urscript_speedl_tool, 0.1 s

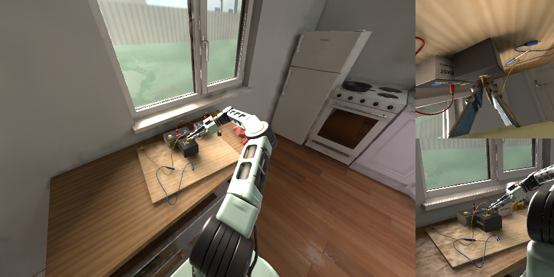R -108 528 677, -85 49 -22, 26 3 -96, 12. Base. Camera 639, 0 62 79, 100 0 0

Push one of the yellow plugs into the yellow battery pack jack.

speedl(in_tool([0.021, 0.002, 0.012, 0.00, 0.00, 0.00]), a=5)
rq_move(255)
set_base([0.000, 0.000, 0.00])
